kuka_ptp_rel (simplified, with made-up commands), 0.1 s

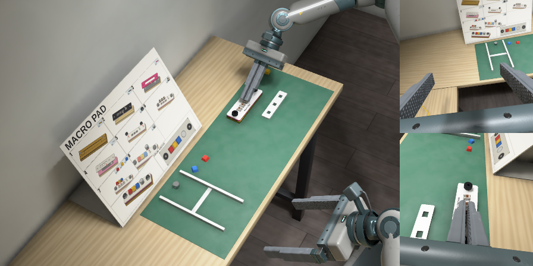R joints 89 95 -101 104 -47 46 -66, 523 -490 41, 49 60 -63, 78 -62 2, 5. L joints 89 50 -45 138 -102 88 48, 532 156 320, 69 -44 -58, -57 -82 -7, 128. Torso joints 566. Base. Camera 721 806 1423, -2 -64 -76, -100 8 -4

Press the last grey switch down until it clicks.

R: PTP_REL {A1 0.52, A2 0.31, A3 1.23, A4 0.58, A5 -0.96, A6 0.98, A7 1.84}
R: GRIP(7.1)
L: PTP_REL {A1 -0.02, A2 0.11, A3 0.08, A4 0.09, A5 0.06, A6 -0.04, A7 0.01}
